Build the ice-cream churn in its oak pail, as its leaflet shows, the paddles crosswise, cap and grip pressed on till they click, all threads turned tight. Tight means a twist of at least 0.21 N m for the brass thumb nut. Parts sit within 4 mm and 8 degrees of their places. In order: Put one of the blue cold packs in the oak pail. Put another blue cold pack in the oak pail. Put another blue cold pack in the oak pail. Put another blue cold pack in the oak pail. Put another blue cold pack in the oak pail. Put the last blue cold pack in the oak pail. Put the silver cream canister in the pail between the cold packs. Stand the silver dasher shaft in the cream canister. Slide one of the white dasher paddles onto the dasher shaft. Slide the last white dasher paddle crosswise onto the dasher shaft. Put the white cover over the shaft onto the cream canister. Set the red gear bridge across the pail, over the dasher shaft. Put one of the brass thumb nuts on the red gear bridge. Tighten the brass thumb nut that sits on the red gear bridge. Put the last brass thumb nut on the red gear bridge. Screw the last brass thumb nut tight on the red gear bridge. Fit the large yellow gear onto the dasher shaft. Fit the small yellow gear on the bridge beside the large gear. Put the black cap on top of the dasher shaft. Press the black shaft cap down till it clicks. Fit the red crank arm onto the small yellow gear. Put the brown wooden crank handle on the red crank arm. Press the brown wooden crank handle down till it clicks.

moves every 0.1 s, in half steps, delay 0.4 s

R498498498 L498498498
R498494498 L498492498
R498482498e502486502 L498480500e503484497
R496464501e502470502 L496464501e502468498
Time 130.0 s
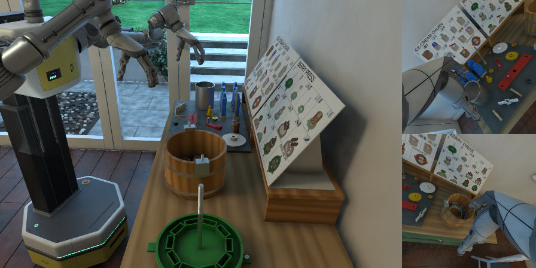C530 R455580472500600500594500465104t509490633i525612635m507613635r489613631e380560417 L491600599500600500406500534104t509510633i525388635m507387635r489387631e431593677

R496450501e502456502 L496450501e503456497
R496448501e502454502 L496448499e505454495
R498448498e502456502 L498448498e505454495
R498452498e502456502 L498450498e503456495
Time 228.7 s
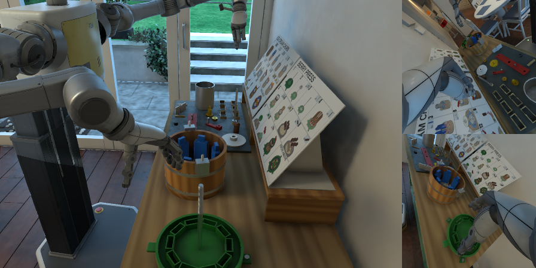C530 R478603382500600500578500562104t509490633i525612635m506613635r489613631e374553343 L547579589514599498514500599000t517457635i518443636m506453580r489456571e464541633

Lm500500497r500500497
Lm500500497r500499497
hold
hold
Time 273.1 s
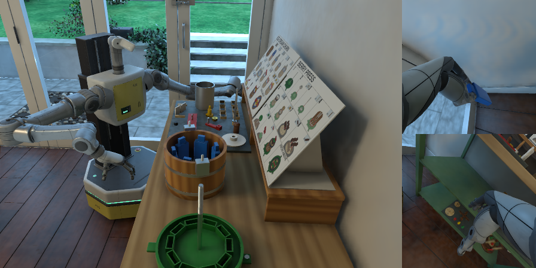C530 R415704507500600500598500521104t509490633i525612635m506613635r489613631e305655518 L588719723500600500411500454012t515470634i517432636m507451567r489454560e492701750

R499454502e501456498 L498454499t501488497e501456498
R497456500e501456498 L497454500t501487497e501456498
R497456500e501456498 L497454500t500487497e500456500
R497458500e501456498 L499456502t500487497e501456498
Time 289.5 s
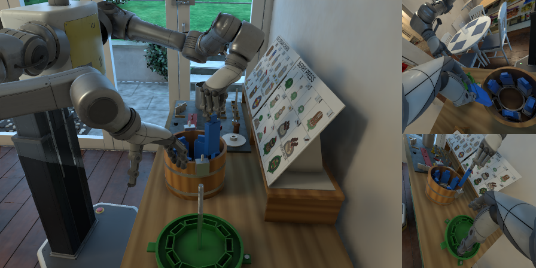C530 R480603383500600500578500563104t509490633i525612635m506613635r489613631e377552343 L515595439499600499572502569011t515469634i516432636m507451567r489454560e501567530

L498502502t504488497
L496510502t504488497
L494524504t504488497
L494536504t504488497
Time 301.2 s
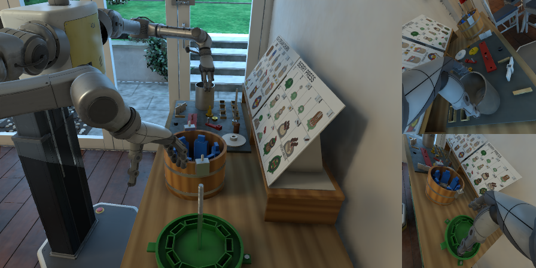C530 R480603383500600500578500563104t509490633i525612635m506613635r489613631e378552343 L511633606501600498476502597094t509505634i526396635m507395635r489457568e424572648

L498486498t499475503r500499497
L498470500t499474503
L498446500t499475503r500499498
L496422498t499475503
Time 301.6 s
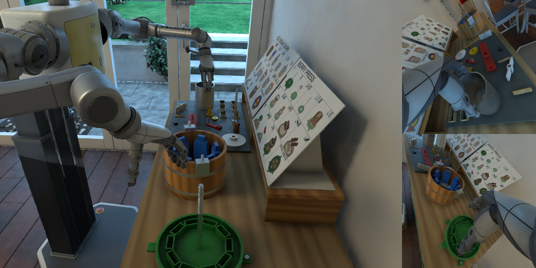C530 R480602383500600500578500563104t509490633i525612635m506613635r489613631e378552343 L511633606501600498476503597094t509506634i526396635m507396635r489456564e424572648

L496400492t499475503r500498499
L497386484t499475503
L495384466t499475503
L494392448t499475503e516442501
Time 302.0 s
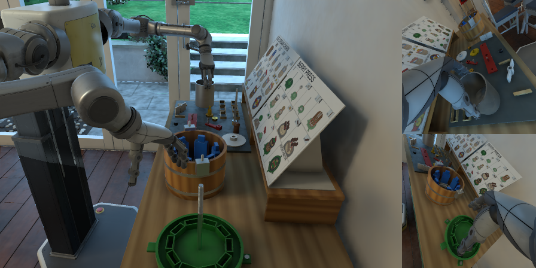C530 R481602383500600500578500563104t509490633i525612635m506613635r489613631e378552343 L511628606501600498476502597094t509506634i526396635m507396635r489455561e423569649

L493410424t498475503e524454497
L492428404t498475503e532468493
L491450384t498475503e546480490
L491466372t498475502
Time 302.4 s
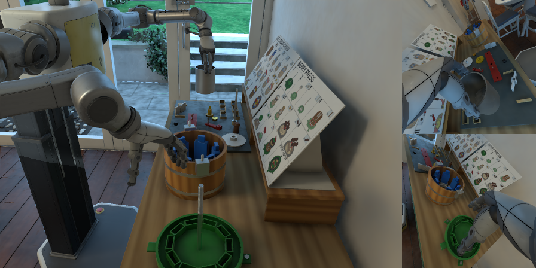C530 R480602383500600500578500563104t509490633i525612635m506613635r489613631e378552343 L511607602501600498476502597094t509506634i526396636m507396635r489453560e424558650

L489478363t498475502
L490482359t498475502
L490484359496502498500t498476502m500514500
L490484359t498476503
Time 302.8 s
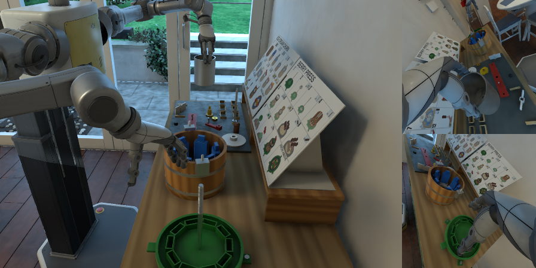C530 R480602383500600500578500563104t509490633i525612635m506613635r489613631e378553343 L510592583500600499476501597094t509506634i526396635m507396635r489453560e430550649

L490484359t498476503
L490482359498502500500t497476503
L490482357t497475502i499513501
L490482357t497475502
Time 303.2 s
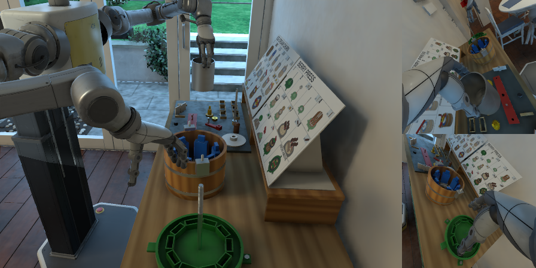C530 R480602383500600500578500563104t509490633i525612635m506613635r489613631e378553343 L508588555500600499477501597093t509506634i526396635m507396635r489453560e447556644

L490484359t497475502
L488484359t497476502
L488484359t497476502
L488482359t497476502e575510363
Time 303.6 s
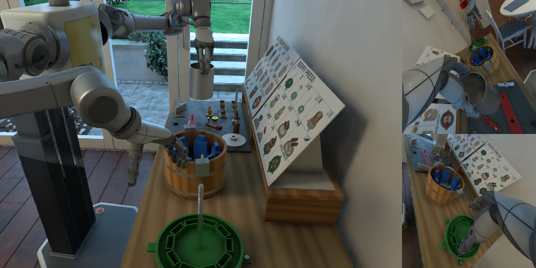C530 R480603383500600500578500563104t509490633i525612635m506613635r489613631e378553343 L507586530500600499477501597094t509506634i526397636m507396635r489453560e471564628

L489484361498502498500t497476502e564506358
L489486363t497476502
L489498373t497476502
L488512389t497476502
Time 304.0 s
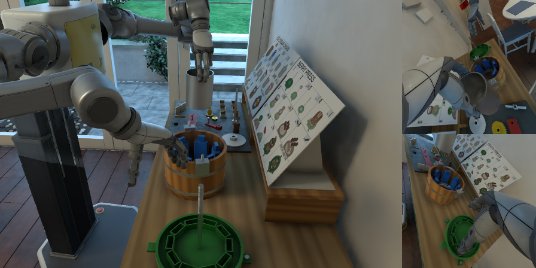C530 R480603383500600500578500563104t509490633i525612635m506613635r489613631e377553343 L505583497500600499478501597093t509506634i526397635m507396635r489453560e491567603

L491530412t497476502
L493542432t497476502
L494550458t497476502
L495548478t496476502
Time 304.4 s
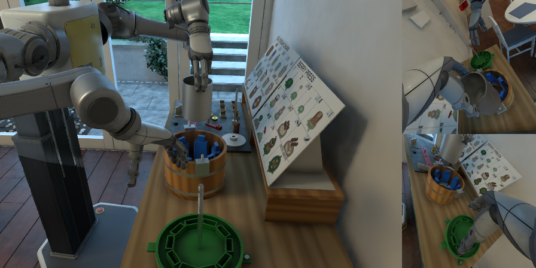C530 R480603383500600500578500563104t509490633i525612635m506613635r489613631e377552343 L503581472500600499478501598093t509506634i526397635m507396635r489453560e502567575

L498538492t496476502
L498526498t496476502
L498512502t496476502
L496502502t496476502
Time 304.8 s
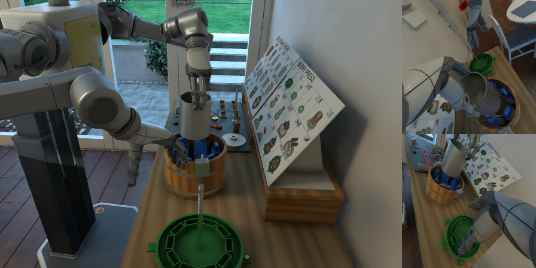C530 R480603383500600500578500563104t509490633i525612635m506613635r489613631e377552343 L502590454500600499478501598093t509506634i526397635m507396635r489453560e503572562

Lt496476502
L498496502t496476502
Lt496476502
Lt496476502
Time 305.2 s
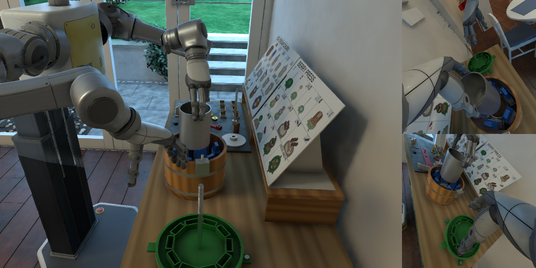C530 R480603383500600500578500563104t509490633i525612635m506613635r489613631e377552343 L502596452501600498478502598093t509506634i526397635m507396635r489453560e502576561

L498494504t496476502
Lt496476502
Lt496476502
L498496504t496476502
